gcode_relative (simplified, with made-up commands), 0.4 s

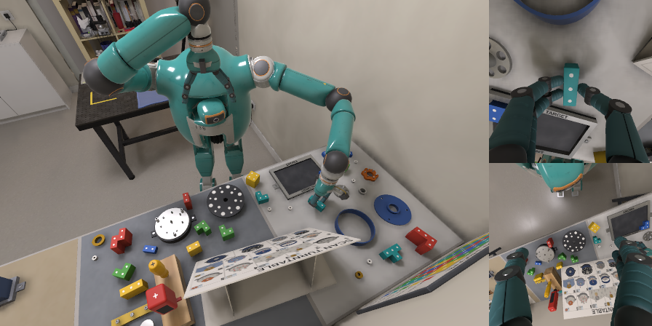R 303 29 401, 0 0 -100, 0 100 0, 126, tips 0 -75 146, 12 74 147, -12 74 147. L 492 401 33, 0 0 -100, 60 -80 0, 19, tips 0 19 145, 12 -18 147, -12 -18 147. Base. Camera 903 93 787, -64 4 -76, 9 100 -2

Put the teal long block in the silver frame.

T2 G91 G1 X0.7 Y-0.3 Z12.5 A0.0 B0.0 C0.0 S2.2
T2 M100 (thumb) 0.0 -8.3 -4.3
T2 M100 (index) 0.0 4.9 -2.3
T2 M100 (middle) 0.0 5.0 -2.3
